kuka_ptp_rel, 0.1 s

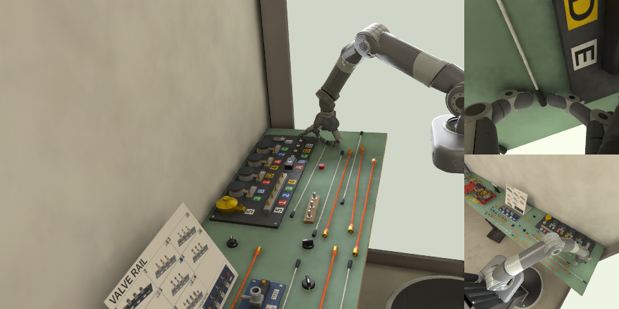R joints 28 62 -12 81 -5 30 -18, 590 -437 8, 8 -24 -97, 90 -40 17, 19, tips 0 -24 157, 30 125 157, 0 19 160, -30 122 160. Torso joints 878. Base. Camera 273 1548 1019, 33 -82 -46, -94 -32 -12

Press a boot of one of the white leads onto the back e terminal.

PTP_REL {A1 -0.02, A2 -0.03, A3 0.00, A4 0.09, A5 0.02, A6 -0.08, A7 0.04}
GRIP(12.5)
SET_thumb({thumb_x 0.0, thumb_y 1.0, thumb_z 0.3})
SET_middle({middle_x 0.0, middle_y -1.5, middle_z 0.0})
